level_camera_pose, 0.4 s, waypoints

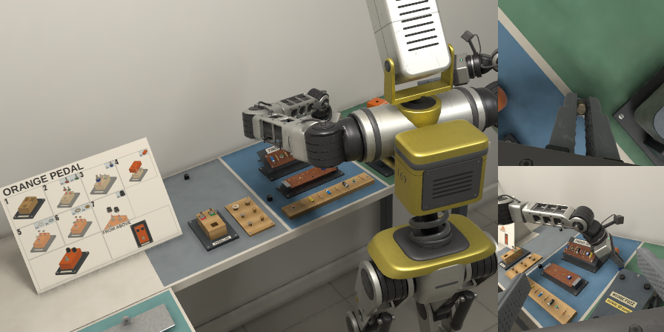R 415 676 1448, -93 23 30, 31 3 95, 110. L 154 945 1629, 20 90 40, 90 -1 -44, 10. Base. Camera 982, -7 53 84, 99 14 0
R604669612407523530531503595110 L538736657520590540590499456010 B500500500

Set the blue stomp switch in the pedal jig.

L538732657520590539590500456000
